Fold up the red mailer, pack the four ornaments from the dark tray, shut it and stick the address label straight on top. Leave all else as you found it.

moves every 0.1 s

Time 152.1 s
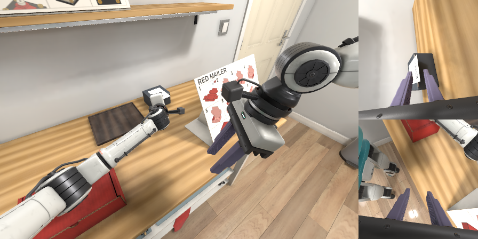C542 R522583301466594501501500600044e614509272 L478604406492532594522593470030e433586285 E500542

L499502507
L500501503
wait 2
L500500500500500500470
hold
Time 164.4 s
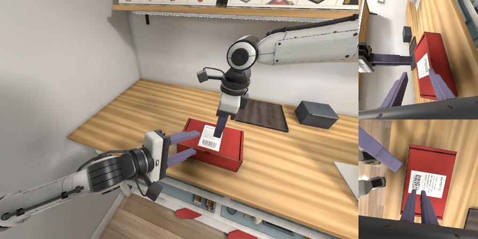C542 R536590334495600503535499594012e596506285 L514591324576532556486593465056e393585264 E500542

R532463502502500508540e537496473
R520478501501500505540
R506492500500500502519
hold
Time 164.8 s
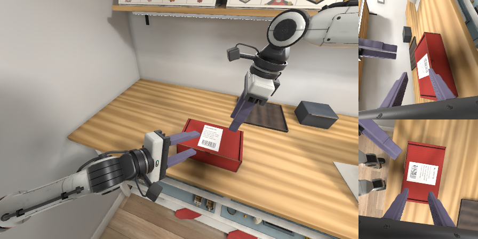C542 R545579334486599505535500594058e606505277 L514592324576532556486593465056e392585264 E500542

R499501500500500499500
R500501500
hold
hold
hold
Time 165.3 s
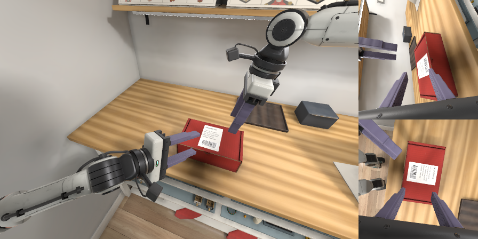C542 R544580334487599505535500594070e606505278 L514592324576532556486593465056e392585264 E500542

R498501498501497502475 L501492515485495494494
R496502495501494504500 L502485529470489488500
R495503494501492505500 L503482535464487486500
R495503495501492505500 L503482534463487486500
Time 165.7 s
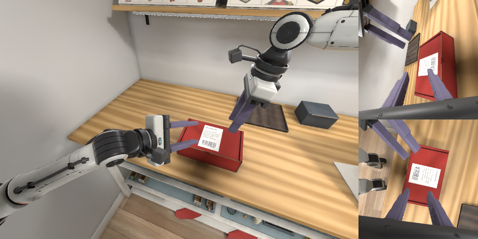C542 R543580332482598505528500596045e608507276 L515587334574542553505575434050e398582273 E500542

R494503494500492504500 L502481533464487485500
R494503494500493504500 L503481533464487485500
R495503494501493505500 L503481534464488486500
R495503494501492505500 L504480533464488486500
